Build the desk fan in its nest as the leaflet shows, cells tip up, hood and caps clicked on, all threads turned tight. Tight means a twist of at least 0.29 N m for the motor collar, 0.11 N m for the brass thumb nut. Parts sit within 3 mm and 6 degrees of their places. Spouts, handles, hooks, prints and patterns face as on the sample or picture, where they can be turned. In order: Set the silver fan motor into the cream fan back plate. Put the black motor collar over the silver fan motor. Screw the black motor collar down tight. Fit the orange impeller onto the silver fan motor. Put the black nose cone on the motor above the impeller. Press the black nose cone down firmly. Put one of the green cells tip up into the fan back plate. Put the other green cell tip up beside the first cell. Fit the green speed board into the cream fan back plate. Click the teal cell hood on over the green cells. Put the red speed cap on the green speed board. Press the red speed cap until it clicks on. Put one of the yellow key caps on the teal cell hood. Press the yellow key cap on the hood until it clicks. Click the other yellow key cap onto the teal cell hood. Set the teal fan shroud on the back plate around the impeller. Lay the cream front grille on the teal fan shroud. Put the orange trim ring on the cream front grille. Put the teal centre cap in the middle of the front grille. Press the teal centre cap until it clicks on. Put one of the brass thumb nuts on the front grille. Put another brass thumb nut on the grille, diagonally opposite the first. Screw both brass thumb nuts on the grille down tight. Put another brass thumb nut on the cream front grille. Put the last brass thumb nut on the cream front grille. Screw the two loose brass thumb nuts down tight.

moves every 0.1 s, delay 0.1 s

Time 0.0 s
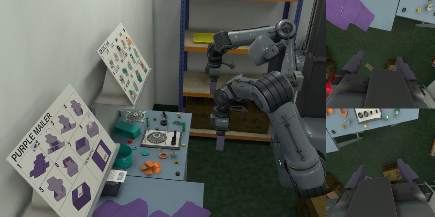C531 R562702642500600500513500599094e637624635 L557709537500600500513500599094e575611463

hold
R500499500 L500499500
R500495500e500495500 L500495500e500495500
R500490500e500490500 L500490500e500490500
R500486500e500486500 L500486500e499486500
R500483500e500483500 L500483500e500483500
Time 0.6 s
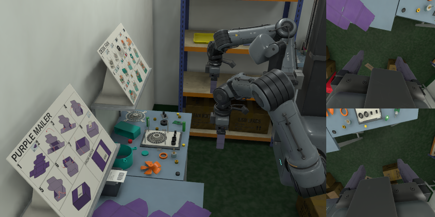C531 R562699642500600500513500599094e637620635 L557705537500600500513500599094e575607463

R500479500e500480499 L500479500e501480500
R500475500e500478498 L500475500e502479499
R500477500e500479499 L500477500e501479499
R500479500e500479500 L500479500e500480500
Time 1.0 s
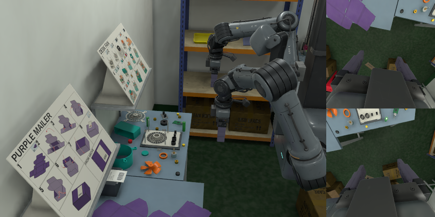C531 R562689642500600500513500599094e637611634 L557695537500600500513500599094e576598463

R500480500e500480500 L500480500e500480500
R500480500e500480500 L500480500e500480500
R500481500e500480501 L500481500e500480501
R500480500e500480500 L500481500e500480501
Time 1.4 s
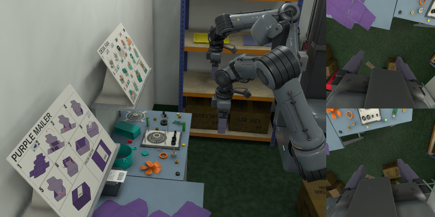C531 R562680642500600500513500599094e637602634 L557686537500600500513500599094e576589463

R500481500e500480500 L500481500e500481500
R500480500e500480500 L500480500e500480500
R500480500e500480501 L500480500e500480500
R499480500e500480500 L500480500e500480500
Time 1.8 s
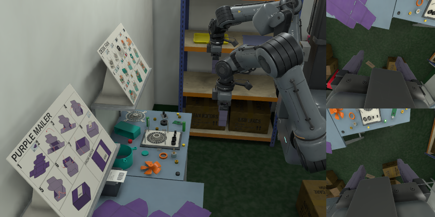C531 R562671642500600500513500599094e637593634 L557677537500600500513500599094e576580463

R500481500e500480500 L500481500e500480500
R500480500e500480500 L500480500e500480500
R500481500e500481501 L500481500e499480500
R500480500e500480500 L500480500e499480500
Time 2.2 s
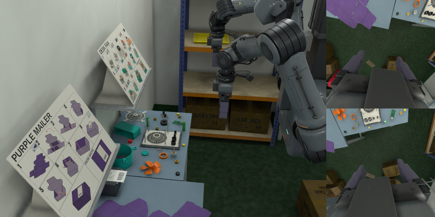C531 R562662642500600500513500599094e637584634 L557668537500600500513500599094e576571463

R500480500e500480500 L500480500e500480500
R500480500e500480500 L500480500e500480500
R500480500e500480500 L500480500e500480500
R500480500e500480500 L500480500e500480500
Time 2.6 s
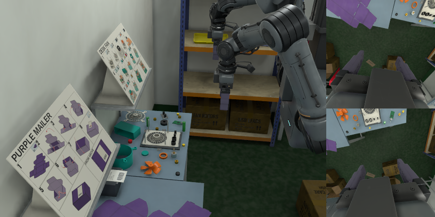C531 R562653642500600500513500599094e637575634 L557659537500600500513500599094e576562463

R500480500e500480500 L500480500e500480500
R500480500e500480500 L500480500e500480500
R500480500e500480500 L500480500e500480500
R500482500e500481501 L500482500e499480501
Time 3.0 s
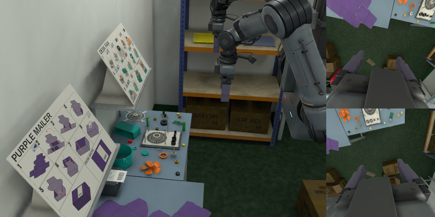C531 R562644642500600500513500599094e637566634 L557650537500600500513500599094e576553463

R500486500e500482503 L500486500e497481502
R500491500e500487502 L500491500e498487502
R500495500e500495501 L500495500e499494500
Re500499500
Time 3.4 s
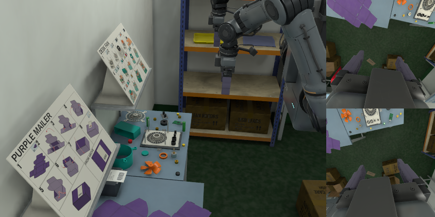C531 R562639642500600500513500599094e637560635 L557645537500600500513500599094e575547463

R500499500 L500499500
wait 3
L500500500
L501501501501500499500
L502502503501499499500
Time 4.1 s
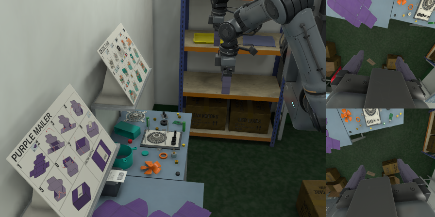C531 R562639642500600500513500599094e637560635 L557645537500600500513500599094e574548463

L503503504502498499500
L504505505503498498500
L505506507503498497500
L507507509503498496500
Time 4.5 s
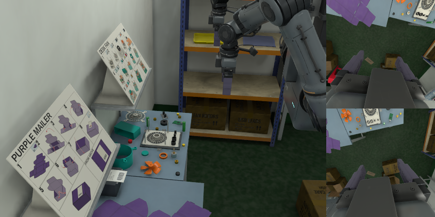C531 R562639642500600500513500599094e637560635 L558647539503600504511496599094e571549463

L509508510504497495500
L509509510505496495500e481513495
L510509511506495494500
L512508513507494493500
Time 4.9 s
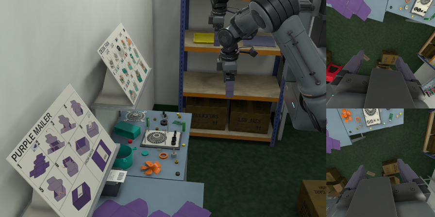C531 R562639642500600500513500599094e637560635 L562651543510599511505489599094e564555461

L513508514507494492500
L515508515507493491500e477520495
L515507516507492491500e475523495
L516505516508491490500e476525494
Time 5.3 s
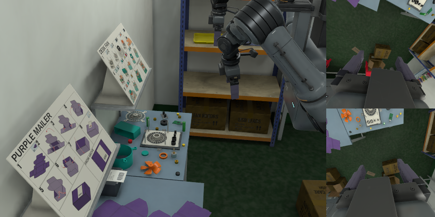C531 R562638642500600500513500599094e637560635 L568654550520595523492479597094e554563459

L516504517508490488500e476527493
L516502518508489487500e476530493
L516500518508488486500e477533492
L516498518508487484500e478536491
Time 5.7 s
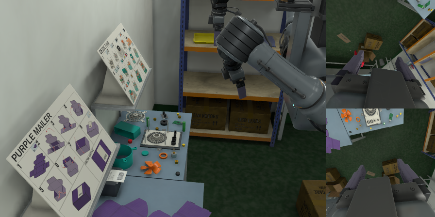C531 R562639642500600500513500599094e637560635 L575656558532587538472470591094e543576456

L514496518508485483500e479538490
L512494518508484482500e481540490
L510491518507484480500e483542489
L508489517507483478500e486545489
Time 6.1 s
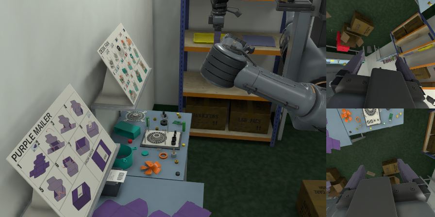C531 R562639642500600500513500599094e637560635 L581654566542571556444471578094e535594452

L504488515506482477500e488547487
L500488513506481476500e491549486
L495488513505481475500e494550487
L491488511504481474500e497550487
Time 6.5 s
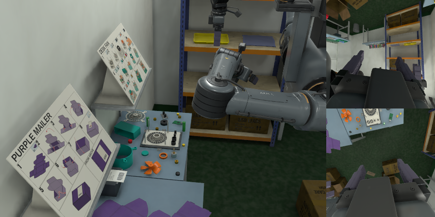C531 R562638642500600500513500599094e637560635 L582648573545546577415494553094e531615446

L487488508504480472500e502551486
L482490505504479471500e506551484
L478494503503479470500e509550483
L474498500502479469500e513551484
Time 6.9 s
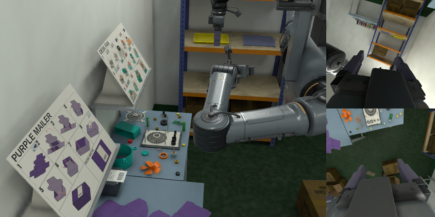C531 R562639642500600500513500599094e637560635 L574644576533523591409533525094e533637439

L470500497502479469500e517549483
L469505494502479468500e520546482
L467511490501479467500e523544481
L466515486501479467500e527542481
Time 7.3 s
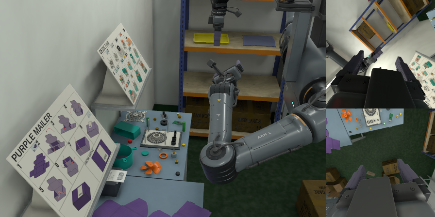C531 R562639642500600500513500599094e637560635 L560646573509510599432574499094e542658431

L466520483501479467500e530539481
L467526480501478467500e532536481
L469530476501478467500e534533481
L472534473501479468500e536529481
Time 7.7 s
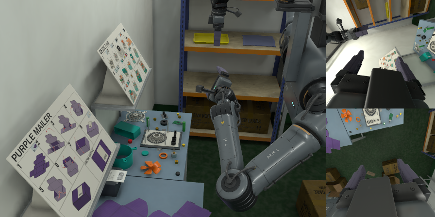C531 R562639642500600500513500599094e637560635 L545657563481511598480597486094e556674423

L474538470501479469500e538525481
L479542467501478469500e539522481
L483544465500478470500e539519482
L487545463500479472500e538515482
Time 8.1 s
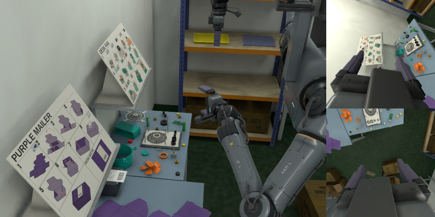C531 R562639642500600500513500599094e637560635 L537673551461522589526596488094e573684414

L492545461500478473500e538511482
L497546459499478473500e538508483
L501545459499479475500e537505484
L505544459499479477500e535503484
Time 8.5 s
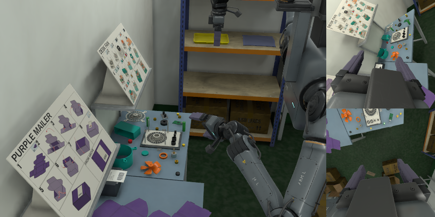C531 R562638642500600500513500599094e637560635 L534693533447542574565576504094e590687406

L509542459499479478500e533500485
L513539459498480479500e532498486
L515537459497480480500e530496487
L518534460497481482500e528494488
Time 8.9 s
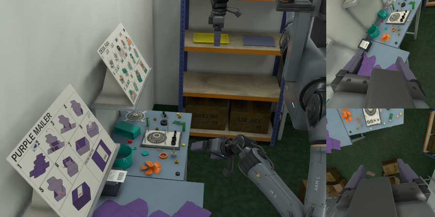C531 R562638642500600500513500599094e637560635 L539711514444562555582551527094e605686400

L519531461497481484500e526493488
L520528463497482485500e524492489
L521524465496483486500e521492490
L522521467496484487500e520491491
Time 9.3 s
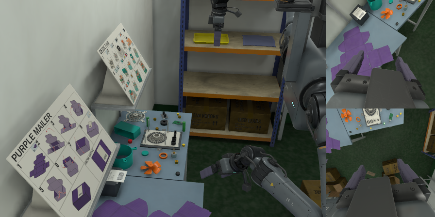C531 R562638642500600500513500599094e637560635 L548724497448577537581532549094e615682395

L522519469496485489500e519491491
L521517470496487490500e516491492
L520515473496488491500e514491492
L518511475496488492500e512491494
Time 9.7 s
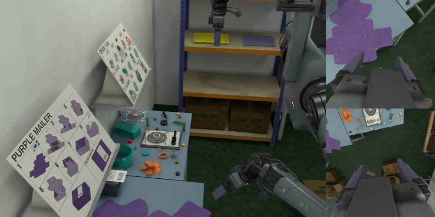C531 R562639642500600500513500599094e637560635 L557733484456587521573522564094e623678391

L518509479497490493500e511492495
L516508481497491494500
L515507483497492495500
L512505486497493496500
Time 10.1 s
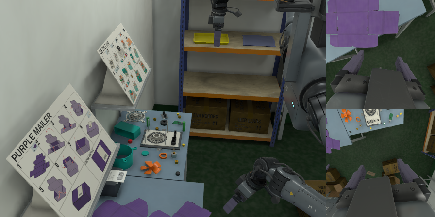C531 R562639642500600500513500599094e637560635 L565737475462592511565518574094e626674388

L509504488497495496500
L508503492498496497500
L508503495499497498500
L501500495
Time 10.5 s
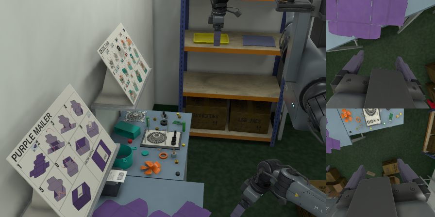C531 R562638642500600500513500599094e637560635 L570738470467594505560517578094e628672387

L501500498500499500500
hold
hold
hold
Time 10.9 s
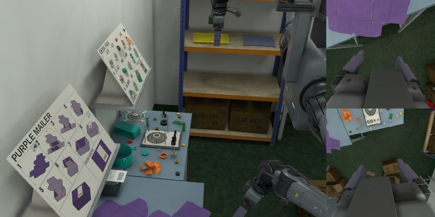C531 R562639642500600500513500599094e637560635 L570738469467594504559517579094e627671386

hold
R500501500
R499503500500499500500
R497507501499497501500
R495511501499495502500
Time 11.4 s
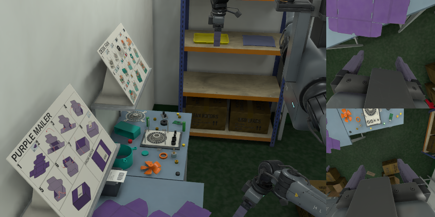C531 R561639642500600500512500599094e637561636 L570738469467594504559517579094e627671386

R494516501499493502500
R492520500499492502500e496513513
R490524499498490503500e496518517
R488528498498489505500e497521518 Le512504505
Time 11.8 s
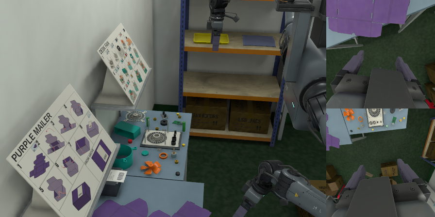C531 R558647642497600498501502600094e635567641 L570738469467594504559517579094e626671386

R487532497498488506500e497523518
R486535494497487506500e496526519 Le511504505
R484537491497486507500e496531520 Le512505505
R483539488497486509500e498535520 Le514505506
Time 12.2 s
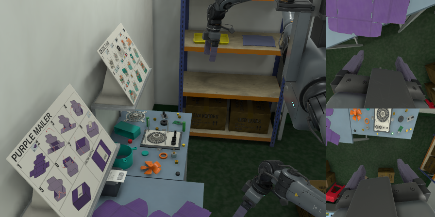C531 R552662640489599492481506598094e633579650 L570738469466594504559517579094e626671386

R483541485496486511500e499538519 Le514505506
R482542481496486512500e500541518 Le514505506
R482541478497487513500e500545516 Le514505506
R483541475497489513500e502548514 Le514505506
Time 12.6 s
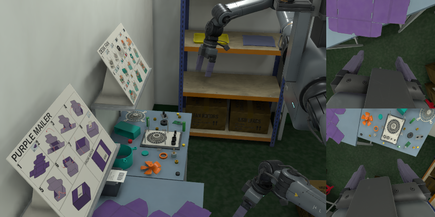C531 R544680633476595482459506591094e632596657 L570738469467594504559517579094e626671386

R483539472497491514500e504551511 Le513505506
R483537470497492515500e506554508 Le513505506
R484533468497494516500e508555504 Le513505506
R486530467498497516500 Le514505506
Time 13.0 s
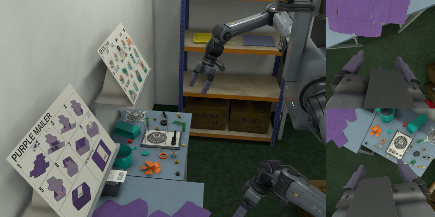C531 R537698620459587474446500584094e635620661 L570738469467594504559517579094e626671386

R487527468498499515500e512556496 Le514505506
R489524469499501514500e513557491 Le514505506
R491521472500504513500e515554487 Le514505506
R495518475500506511500e518552483 Le514505506
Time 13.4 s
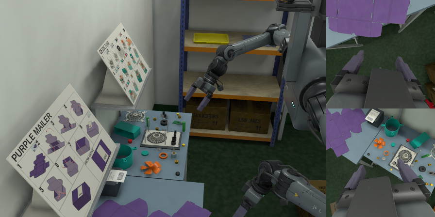C531 R532709606441575472447490584094e640644658 L570738469467594504559517579094e626671386

R498516478500508509500e520550479 Le514505506
R501515481501510507500e520547475 Le514505506
R504514484501511505500e521544472 Le513505506
R507513486501511502500e522541468 Le513505506
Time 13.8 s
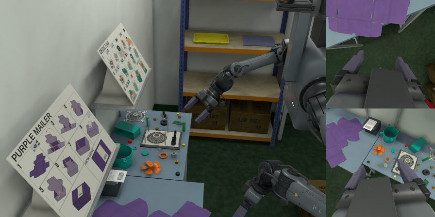C531 R532716597429567481460483590094e649666647 L570738469467594504559517579094e626671386

R511513489501512500500e522538466 Le513505506
R513513490501512498500e521533464 Le513505506
R516514491500512495500e520530463 Le513505506
R518513492500511494500e519526462 Le513505506
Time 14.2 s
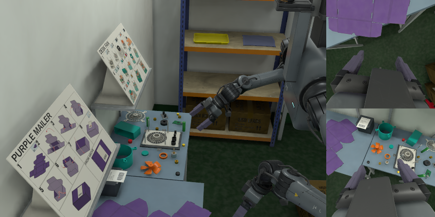C531 R537722592428569495477482596094e659681631 L570738469467594504559517579094e626671386

R520513492500511493500e519522462 Le513505506
R522512491499510491500e517518463 Le513505506
R522511490498509491500e515515465 Le513505506
R522511491498508491500e514512466 Le513505506
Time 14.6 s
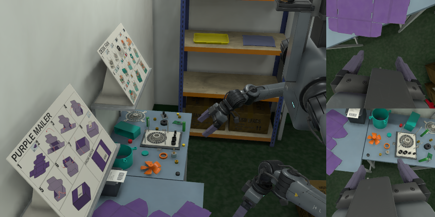C531 R546728588437577505490485598094e667689615 L570738469467594504559517579094e626671386

R522510491497506491500e512510468 Le513505506
R521508491497505491500e510507472 Le513505506
R518506492497505492500e508506475 Le513505506
R517506491497504492500e507505477 Le513505506
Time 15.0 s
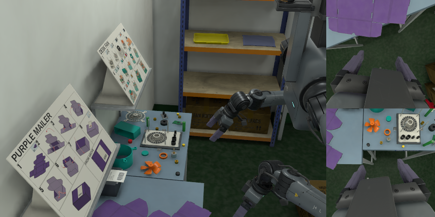C531 R556732584448585507498490600094e672692602 L570738469467594504559517579094e626671386

R515505492498503493500e505503481 Le513505506
R512503493498503495500e504502485 Le513505506
R509502494498502496500e504502488 Le513505506
R506502496499501497500 Le513505506
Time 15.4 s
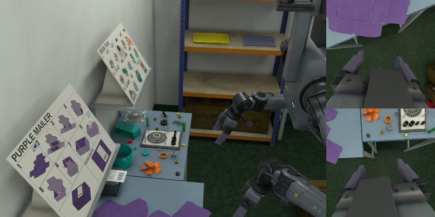C531 R562734581457590506502494600094e674693594 L570738469467594504559517579094e626671386

R503501498 Le513505506
Le513505506
Le513505506
Le513505506
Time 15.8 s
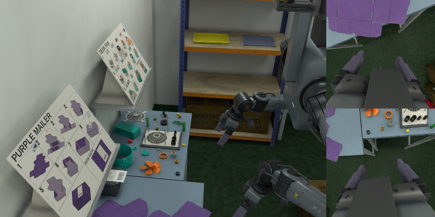C531 R563734580459591506502495600094e674693595 L570738469467594505559517579094e626671386

Le513505506
Le513505506
Le513505506
hold
B503496500
B507489500
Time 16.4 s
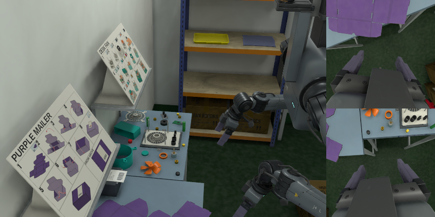C531 R563734580459591506502495600094e674693596 L570738469467594504559517579094e626671386

B512482500
B516475499
B520469499
B524463500
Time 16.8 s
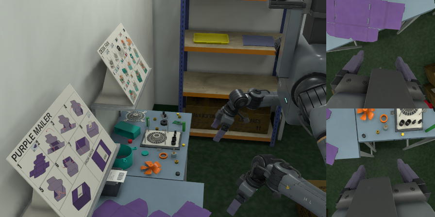C531 R558734592459591506503495600094e669693607 L564738481467594505559517579094e620671398

B528458500
B531453499
B533450499
B535447499
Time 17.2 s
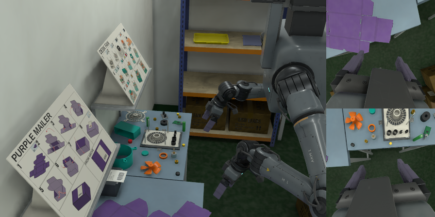C531 R547734614459591506503495600094e658693629 L554738503467594505559517579094e609671420

B536445499
B537443499
B538442499
B538443499
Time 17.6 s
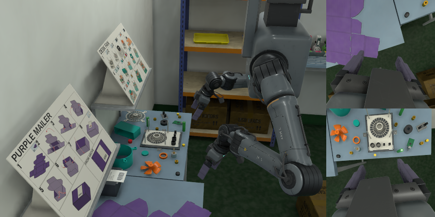C531 R535734642459591506503495600094e645693656 L541738531467594505559517579094e596671447

B537444500
B535446500
B533450499
B531454499
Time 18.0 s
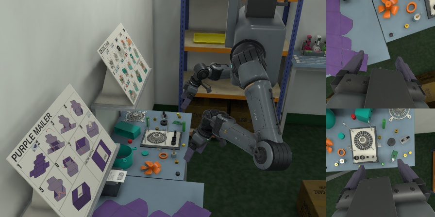C531 R522734668459591506503495600094e633693682 L528738558467594505559517579094e583671473

B528458499
B524462499
B520468500
B517475500
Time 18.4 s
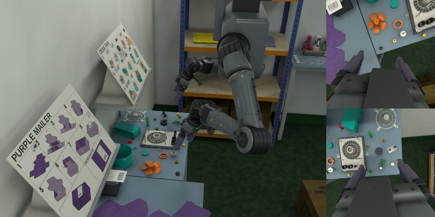C531 R514734687459591506503495600094e625693700 L519738576467594505559517579094e575671492

B513482500
B508488500
hold
hold
